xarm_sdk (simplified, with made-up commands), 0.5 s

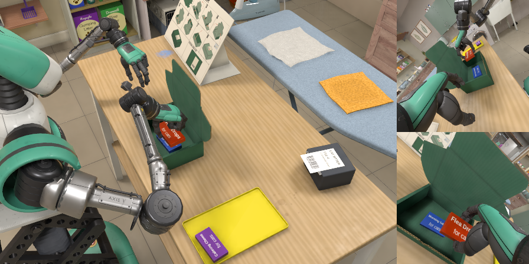R 447 -41 119, 0 0 -100, 100 7 0, 51, tips 15 13 124, 24 79 125, 7 79 125, -10 42 56, -22 42 51. L 448 238 137, 7 -25 -97, -27 93 -26, 73, tips 15 -3 124, 24 -91 126, 6 -91 125, -10 -40 66, -22 -39 60. Base. Camera 131 -896 1026, 31 63 -71, 88 -47 -3
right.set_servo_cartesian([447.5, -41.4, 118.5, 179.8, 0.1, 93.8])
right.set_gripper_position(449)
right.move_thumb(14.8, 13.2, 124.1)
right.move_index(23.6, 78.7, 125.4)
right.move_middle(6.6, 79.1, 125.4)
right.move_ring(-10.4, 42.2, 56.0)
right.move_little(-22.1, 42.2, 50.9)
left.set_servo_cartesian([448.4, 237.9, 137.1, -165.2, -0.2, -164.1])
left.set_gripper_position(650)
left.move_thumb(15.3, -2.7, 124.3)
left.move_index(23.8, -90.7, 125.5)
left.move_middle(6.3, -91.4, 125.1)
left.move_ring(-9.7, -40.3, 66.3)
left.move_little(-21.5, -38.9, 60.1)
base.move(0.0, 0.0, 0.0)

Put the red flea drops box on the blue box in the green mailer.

right.set_servo_cartesian([460.1, 18.5, 49.8, 179.3, -0.2, 94.5])
right.set_gripper_position(318)
right.move_thumb(15.7, 27.1, 122.3)
right.move_index(22.9, 71.3, 124.7)
right.move_middle(6.5, 72.4, 124.2)
right.move_ring(-10.6, 42.4, 55.8)
right.move_little(-21.7, 42.2, 50.8)
left.set_servo_cartesian([448.3, 237.9, 136.9, -165.1, -0.2, -164.1])
left.set_gripper_position(652)
left.move_thumb(15.4, -2.6, 124.3)
left.move_index(23.9, -90.7, 125.5)
left.move_middle(6.3, -91.9, 125.1)
left.move_ring(-10.5, -40.4, 66.3)
left.move_little(-21.2, -39.0, 60.4)
